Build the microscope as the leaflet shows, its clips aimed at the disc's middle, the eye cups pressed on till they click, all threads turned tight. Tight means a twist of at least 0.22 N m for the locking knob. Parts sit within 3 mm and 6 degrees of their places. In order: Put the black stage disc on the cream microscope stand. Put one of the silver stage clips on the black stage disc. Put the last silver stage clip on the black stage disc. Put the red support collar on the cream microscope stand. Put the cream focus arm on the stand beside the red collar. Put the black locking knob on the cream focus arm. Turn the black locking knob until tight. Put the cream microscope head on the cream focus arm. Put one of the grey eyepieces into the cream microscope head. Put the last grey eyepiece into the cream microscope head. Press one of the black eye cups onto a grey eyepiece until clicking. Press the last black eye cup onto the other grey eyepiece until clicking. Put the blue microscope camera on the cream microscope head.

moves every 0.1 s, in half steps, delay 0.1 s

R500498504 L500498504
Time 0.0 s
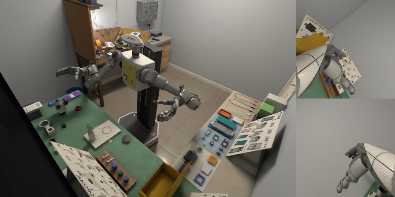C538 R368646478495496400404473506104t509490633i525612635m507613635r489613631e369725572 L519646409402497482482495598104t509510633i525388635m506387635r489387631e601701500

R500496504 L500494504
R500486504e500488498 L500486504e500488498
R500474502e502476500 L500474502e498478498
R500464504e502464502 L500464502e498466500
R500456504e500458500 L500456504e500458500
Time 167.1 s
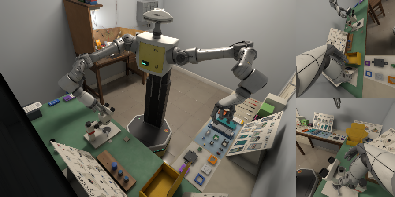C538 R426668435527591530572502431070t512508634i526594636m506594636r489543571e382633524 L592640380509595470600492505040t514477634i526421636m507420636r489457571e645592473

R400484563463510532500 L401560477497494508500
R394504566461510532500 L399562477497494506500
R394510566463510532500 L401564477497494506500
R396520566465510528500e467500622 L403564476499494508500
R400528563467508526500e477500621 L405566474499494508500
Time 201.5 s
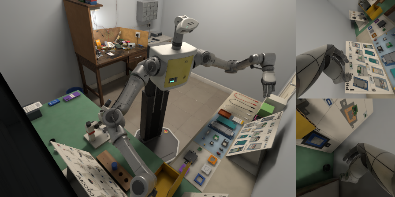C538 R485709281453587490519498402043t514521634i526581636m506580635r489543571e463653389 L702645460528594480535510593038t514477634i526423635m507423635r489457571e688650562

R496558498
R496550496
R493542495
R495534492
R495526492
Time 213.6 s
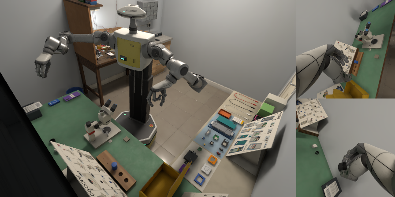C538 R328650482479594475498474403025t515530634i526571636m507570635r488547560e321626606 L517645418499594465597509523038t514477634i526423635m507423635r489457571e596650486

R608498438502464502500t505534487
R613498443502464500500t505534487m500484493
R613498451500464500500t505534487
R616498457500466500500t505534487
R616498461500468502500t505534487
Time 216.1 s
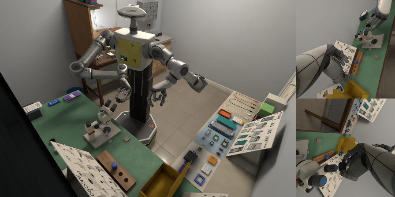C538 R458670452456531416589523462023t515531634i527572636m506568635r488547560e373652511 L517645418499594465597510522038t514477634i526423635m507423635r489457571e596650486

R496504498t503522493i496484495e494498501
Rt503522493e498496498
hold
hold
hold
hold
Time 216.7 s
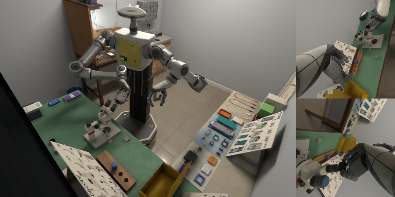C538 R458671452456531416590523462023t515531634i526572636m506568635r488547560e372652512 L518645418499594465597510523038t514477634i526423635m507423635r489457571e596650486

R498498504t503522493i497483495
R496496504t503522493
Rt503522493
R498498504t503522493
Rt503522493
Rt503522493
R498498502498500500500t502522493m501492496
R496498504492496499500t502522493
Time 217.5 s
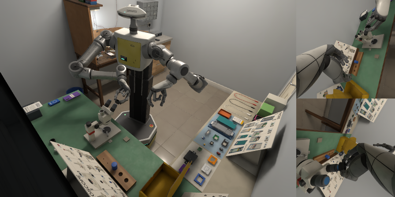C538 R457671452456531416590523462023t515531634i526572636m506568635r488547560e372652512 L518645418499594465597510523038t514477634i526423635m507423635r489457571e596650486

R496500504488494499500t502522493i497482494
R496500504488492501500t502522493
R496500504488492501500t502522493
R496502504488492501500t502522493m500492497
R496500504490494501500t502522493
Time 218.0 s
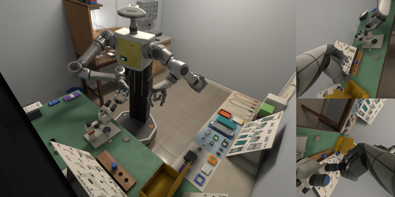C538 R457671452461522411592520465023t515531634i527572636m506568635r488547560e368654515 L518645418499594465597510522038t514477634i526423635m507423635r489457571e596650486

R496498502494496501500t502522493
Rt502522493
Rt502522493
Rt502522493
Rt502522493
Rt502522493
Rt502522493
Rt502522493
R498500504498500498500t502522493
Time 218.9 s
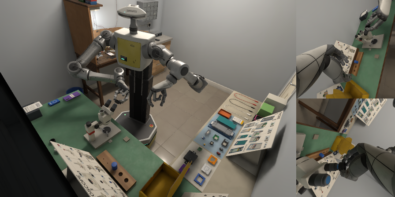C538 R457671452463519409592519467023t515531634i526572636m506568635r488547560e367654516 L518645418499594465597510523038t514477634i526423635m507423635r489457571e596650486

R498502502496498498500t502522493
R496506498t502522493
R494506497t502522493
R494506497t502522493
R494506497t502522493
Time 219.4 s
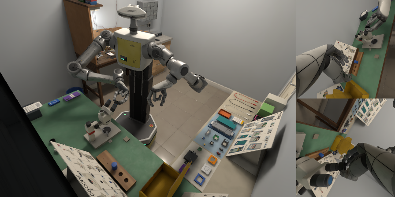C538 R456673451464518408593518467023t515531634i526572636m506568635r488547560e366655517 L518645418499594465597510522038t514477634i526423635m507423635r489457571e596650486

R494508497t502522493
R494506497t502522493e496496500
R494504499t502522493e496494498
R496502500t502522493
Rt502524492i496481493m501491496
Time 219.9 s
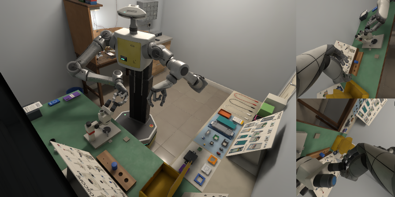C538 R455674450464518408593518468023t515531634i526572636m506568635r488547560e365655518 L518645418499594465597510523038t514477634i526423635m507423635r489457571e596650486

Rt502527491i496479493m501490496
Rt503530489i496478492m500488495
R496502500t503532488i496477492
R494504499t503532488
R492508497t503532488
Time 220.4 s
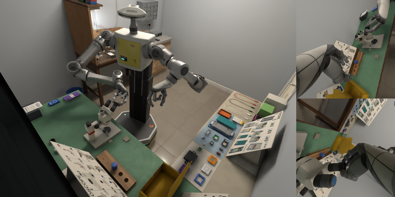C538 R455674450465517408593518468023t515531634i525572636m505568635r488547560e365655518 L518645418499594465597510523038t514477634i526423635m507423635r489457571e596650486

R491510493t503532487m501487494
R489514491t502532487
R487516489t502531488
R489514493t503532488i498480494m500485493
R490510497t503532487
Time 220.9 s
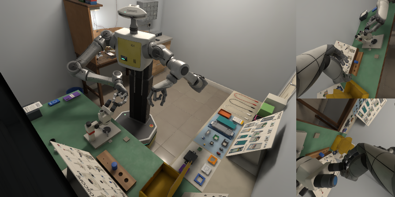C538 R454675449465516408593517468023t515531634i525572636m505568635r488547560e364655518 L518645418499594465597510523038t514477634i526423635m507423635r489457571e595650486

R494506499t503532487i498480493
R496502500t503532487m501485493
R496500502t503532487
R496500502t503532488
Rt503531487
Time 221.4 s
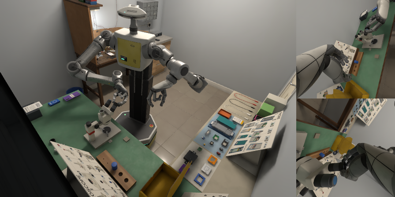C538 R454674450465518408593518468022t515532633i527572636m506568635r488547560e364655518 L518645418499594465597510522038t514477634i526423635m507423635r489457571e595650486

Rt503531487
Rt503531488
R498498502500500500500t503531488
Rt504531488
Rt504531488
Rt504531487
Rt504531487
Rt504531487
Rt504531487
Rt504531488
Rt503527491i496483495m500487494
Rt501512497i498493498m500494498
Rt500500499i501500500m500501500
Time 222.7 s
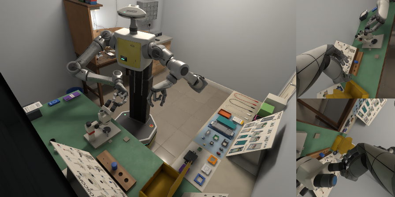C538 R454674450465518408593518468023t515531633i527572636m506568635r488547560e365655518 L518645418499594465597510523038t514477634i526423635m507423635r489457571e596650486

Rt500499500i501500500
Ri500501500m500501500
Rm500502500
Rt500499500i499502500m500503500
Rt499494500i499505499m500509500r500499502
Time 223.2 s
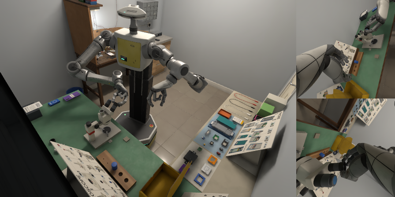C538 R454674450465518408593518468026t515529634i528575636m506569635r488547560e365655518 L518645418499594465597510522038t514477634i526423635m507423635r489457571e596650486

Rt499492500i499507499m501512500r501498506
Rt499494500i499504499m501510500r501497507
Ri499501500m501503500r500498507
Ri499498500m500499500r500499505
Rm500498500
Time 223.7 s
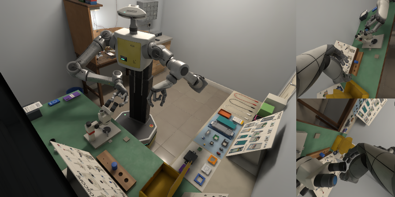C538 R454674450465518408593518468043t514522634i526580635m507581635r489544568e365655518 L518645418499594465597510523038t514477634i526423635m507423635r489457571e596650486

Ri500499500r500500502
Rm500499500
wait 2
R507486513
R517472524t500498500i500503500m500502500
R521452530
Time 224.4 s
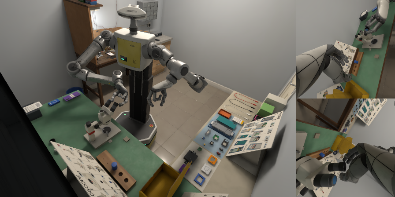C538 R455673451465518408593518468041t514522634i526579635m507579635r489544571e366654517 L518645418499594465597510523038t514477634i526423635m507423635r489457571e596650486

R519438528i500502500
R493428511507502489500e491460487
R459426488514504478500
R420448470522506463500
R397476461531510452500
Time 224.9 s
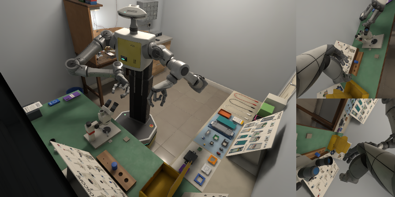C538 R453656452466528410594510467045t514520634i526582635m507581635r489544571e359646518 L518645418499594465597510522038t514477634i526423635m507423635r489457571e596650486

R387488456535514450500
R388490454535516450500
R390492454533518452500
R390496454533522456500e449464548
R388504454534524460500
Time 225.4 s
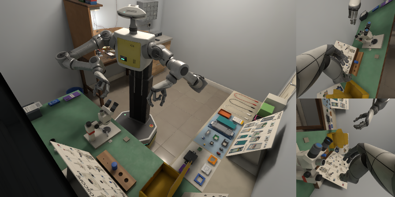C538 R423656441477568431585480452045t514520634i526582635m507581635r489544571e340639535 L518645418499594465597510522038t514477634i526423635m507423635r489457571e596650486

R390512454534526464500
R393524455531526468500
R397534457527526475500
R401546458524526481500
R407556462523524487500
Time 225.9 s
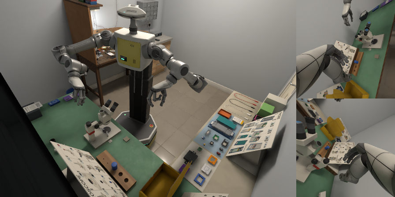C538 R397662430487589457566475429045t514520634i526582635m507581635r489544571e335633540 L518645418499594465597510522038t514477634i526423635m507423635r489457571e596650486

R416566465519522494500
R420574466514520498500
R426582470510518503500
R431588473509518505500
R435590475507516507500
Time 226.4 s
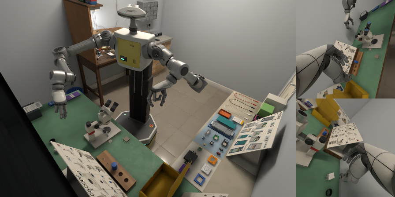C538 R372684420486596476547485413045t514520634i526582635m507581635r489544571e338638536 L518645418499594465597510523038t514477634i526423635m507423635r489457571e596650486

R435592475505516510500e529534475
R437592475505516510500
R439590474505514508500
R449580479503512508500
R462570486501510508500
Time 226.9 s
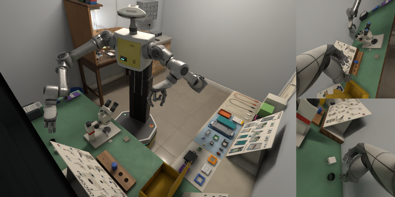C538 R354708412479597485534493406045t514520634i526582635m507581635r489544571e347646529 L518645418499594465597510523038t514477634i526423635m507423635r489457571e596650486

R477562492501506506500
R490554497
R496542500
R500534502
R502522504
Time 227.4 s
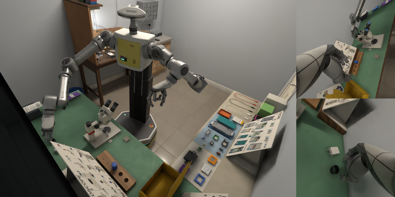C538 R349723410476596487531495405045t514520634i526582635m507581635r489544571e354653525 L518645418499594465597510523038t514477634i526423635m507423635r489457571e596650486

R502510504
R500502504
R500500504
hold
hold
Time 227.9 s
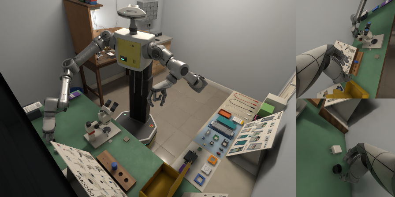C538 R349726410475596487531495405045t514520634i526582635m507581635r489544571e355654525 L518645418499594465597510523038t514477634i526423635m507423635r489457571e596650486

hold
R501514506
R501530508500502502500
R503534506
R502528504
R500516504
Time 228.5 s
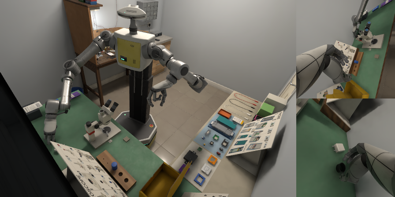C538 R349732411475596487530495405045t514520634i526582635m507581635r489544571e358657524 L518645418499594465597510523038t514477634i526423635m507423635r489457571e596650486

R500504504
hold
Rt500501500i500498500m500499500
Rt501505500i500495500m500495500
R500498504t501508501i500492500m500492500
Rt502510501i500490500m500490500
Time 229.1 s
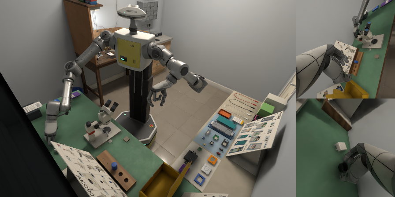C538 R349733411474596487530495405039t514523634i526578635m507578635r489544571e358658524 L518645418499594465597510523038t514477634i526423635m507423635r489457571e596650486

Rt502510500i500489500m500489500
Rt500502500i500498500m500499500
Rt501515495i499495498m500495497r500500498
Rt503529490i498489496m500489495r500500497
Rt503534486i498484494m499485493r500500497
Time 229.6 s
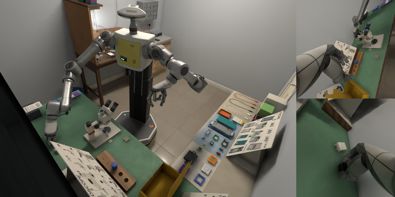C538 R349733411474596487530495405026t515529634i526572635m507572635r489544570e358658524 L518645418499594465597510523038t514477634i526423635m507423635r489457571e596650486

Rt503531488r500500497
Rt503532488i497481494m499482493r500500497
Rt503532488r500500497
Rt503532487r500501497
R500494504t503533487i497482494r500501497
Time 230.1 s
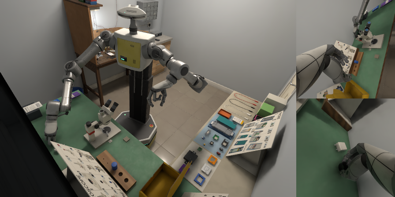C538 R349733411474596487530495405024t515531634i526571635m506571635r489544566e358658524 L518645418499594465597510523038t514477634i526423635m507423635r489457571e596650486

R500478504t503533487r500501497
R505456506498498498500t503533487r500501497
R517430506496498496500t503533487e465468514
R529412507495496494500t503533487m500484493r500501499e461462514
R541398508493494495500t503533487r500501499e464464516
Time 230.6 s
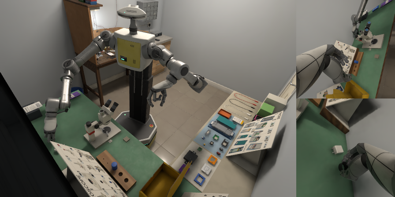C538 R352722411476596485531493405024t515530634i526571635m506571635r489545561e351652528 L518645418499594465597510522038t514477634i526423635m507423635r489457571e596650486

R549392507491494493500t503533487
R551388507489492491500t503533487
R551390509489492491500t503533487
R553390508489492493500t503533487
R555392510491492493500t503533487
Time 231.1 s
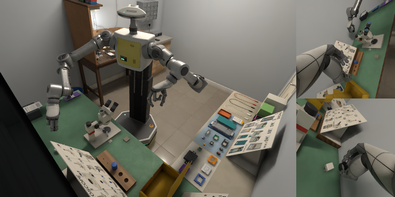C538 R366694412483595474536482409024t515530634i526571635m506571635r489546560e342644533 L518645418499594465597510522038t514477634i526423635m507423635r489457571e596650486

R560394514489492495500t502533487
R567398521488494499500t502533487e490472501
R576408532486494504500t502533487e492478501
R583418541485492506500t502533487
R588434551485494512500t502533487
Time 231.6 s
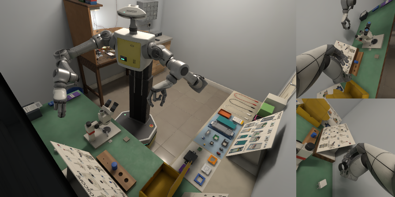C538 R384667416485591462542471414024t515530634i526571635m506571635r489546560e339638535 L518645418499594465597510522038t514477634i526423635m507423635r489457571e596650486

R593448560486496516500t502533487
R600466568486496520500t502533487
R601482574484498524500t502533487
R599494578485498526500t502533487
R597506582487500528500t502533487e542524463
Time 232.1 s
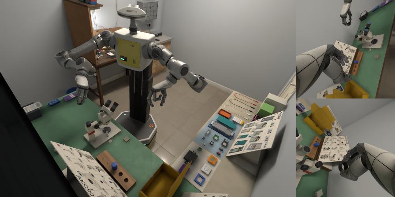C538 R407656431473582450550467419024t515530634i526571635m506571635r489546560e343642532 L518645418499594465597510523038t514477634i526423635m507423635r489457571e596650486

R596514584487502530500t502533487e553524454
R596518584487502530500t502533487e567528448
R598520584487500532500t502533487e578528443
R595520582487502532500t502533487e594522437
R589520577489502529500t502533487
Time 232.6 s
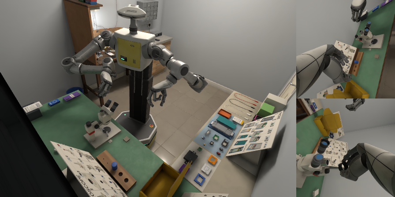C538 R435660454451563439559472424024t515530634i526571635m506571635r489546560e363651517 L518645418499594465597510523038t514477634i526423635m507423635r489457571e596650486

R576520566491502525500t502533487
R547530541492502519500t502533487
R517540512496502515500t501533487
R495540492t501533487e500506502
R484532486t501533487e487500507
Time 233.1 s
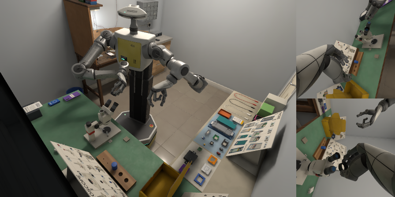C538 R448667464440548436562477425024t515530634i526571635m506571635r489546560e376656512 L518645418499594465597510522038t514477634i526423635m507423635r489457571e596650486

R487518489t501533487
R494506497t501533487
Rt501533487
Rt501533487
Rt501533487
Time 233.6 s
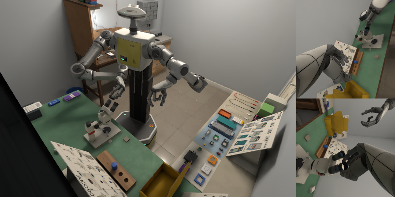C538 R446671462440548436562477425024t515530634i526571635m506571635r489546560e374656513 L518645418499594465597510523038t514477634i526423635m507423635r489457571e596650486

Rt501533487
Rt501533487
Rt501533487
Rt501533487
R498502502504502498500t501533487
R496504500510502495500t501532487
R496506498t501532487
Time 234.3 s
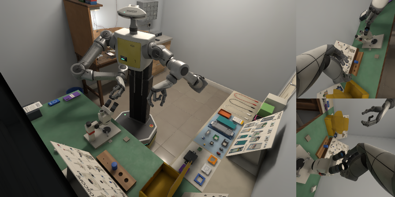C538 R445671461440551438561479424024t515530634i526571635m506571635r489546560e374657513 L518645418499594465597510523038t514477634i526423635m507423635r489457571e596650486

R494506497502500498500t501533487
R492506497t501532487
R494506497t500532487
R494506497t500532487
R494506497t500532487
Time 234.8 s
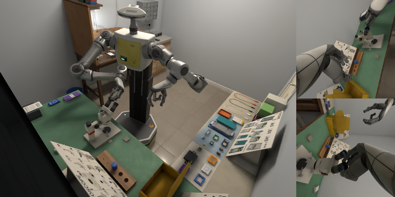C538 R444674460441552439561479423024t515530634i526571635m506571635r489546560e372657514 L518645418499594465597510522038t514477634i526423635m507423635r489457571e596650486

R494506499t500532487
Rt500532488
Rt500532488
Rt500532488
Rt500532488
R496502500t500532488
R494504499t500532488
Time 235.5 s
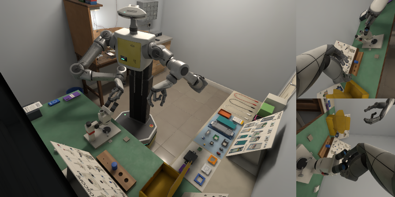C538 R444674459441552439561479423024t515530634i526571635m506571635r489546560e371657515 L518645418499594465597510523038t514477634i526423635m507423635r489457571e596650486

R493508495t500532488i497482494
R491510493t500532488m500484494
R489512491t500533487
R487514489t500533487
R489512493t504534487i497483495
